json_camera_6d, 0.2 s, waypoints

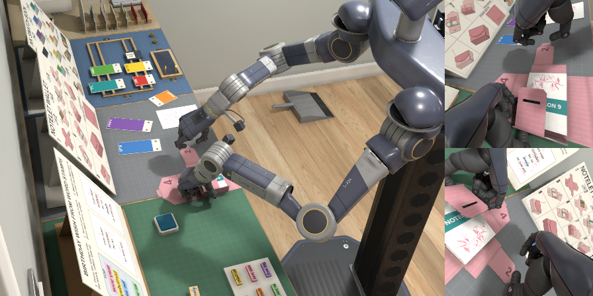R -98 -8 1836, -19 56 81, -86 30 -41, 18, tips 17 24 106, 17 70 107, 6 43 73, -10 40 65, -21 39 59. L -63 133 1739, 19 69 70, 86 22 -45, 32, tips 16 -14 108, 16 -79 109, 6 -43 75, -10 -40 66, -21 -39 60. Base. Camera 2055, 5 -75 -66
{"right": {"position": [-0.098, -0.008, 1.836], "rotation": [0.472, 0.773, -0.424, -0.861, 0.299, -0.412], "gripper": 0.018, "thumb": [0.017, 0.024, 0.106], "index": [0.017, 0.070, 0.107], "middle": [0.006, 0.043, 0.073], "ring": [-0.010, 0.040, 0.065], "little": [-0.021, 0.039, 0.059]}, "left": {"position": [-0.063, 0.133, 1.739], "rotation": [0.464, -0.691, 0.554, 0.865, 0.216, -0.453], "gripper": 0.032, "thumb": [0.016, -0.014, 0.108], "index": [0.016, -0.079, 0.109], "middle": [0.006, -0.043, 0.075], "ring": [-0.010, -0.040, 0.066], "little": [-0.021, -0.039, 0.060]}, "base": [0.000, 0.000, 0.000]}

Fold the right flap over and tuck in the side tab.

{"right": {"position": [-0.098, -0.008, 1.837], "rotation": [0.472, 0.772, -0.425, -0.861, 0.300, -0.411], "gripper": 0.020, "thumb": [0.017, 0.022, 0.106], "index": [0.017, 0.072, 0.108], "middle": [0.006, 0.043, 0.074], "ring": [-0.010, 0.040, 0.066], "little": [-0.021, 0.039, 0.059]}, "left": {"position": [-0.062, 0.136, 1.741], "rotation": [0.463, -0.692, 0.555, 0.863, 0.209, -0.459], "gripper": 0.032, "thumb": [0.016, -0.014, 0.108], "index": [0.014, -0.079, 0.111], "middle": [0.006, -0.043, 0.075], "ring": [-0.010, -0.041, 0.066], "little": [-0.021, -0.039, 0.059]}, "base": [0.000, 0.000, 0.000]}
